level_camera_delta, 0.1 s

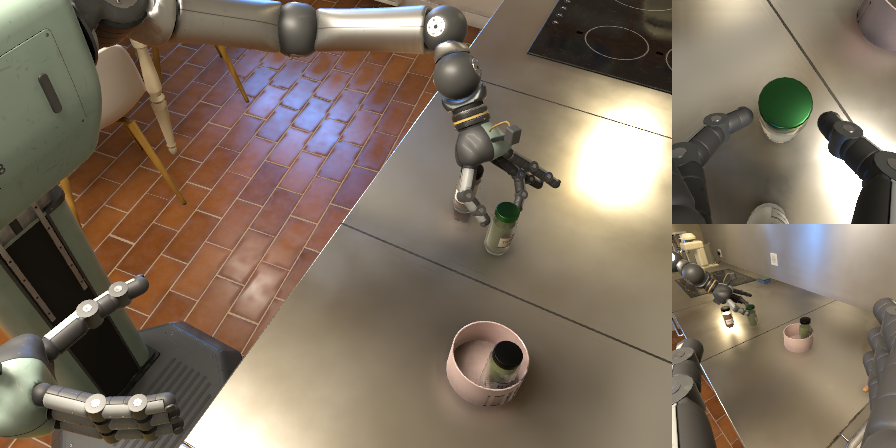R -186 490 259, 92 7 38, 39 -2 -92, 126, tips 0 -75 145, 23 74 147, 0 74 147, -23 74 147. L 270 720 636, 33 69 -65, -89 0 -46, 50, tips 0 36 145, 23 -101 131, 0 -32 146, -23 -102 130. Camera 808, -1 77 64, 100 1 0

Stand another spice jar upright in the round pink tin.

R500500500500500500500 L503510494500499500504t500501500i500498498m500497500r500499499
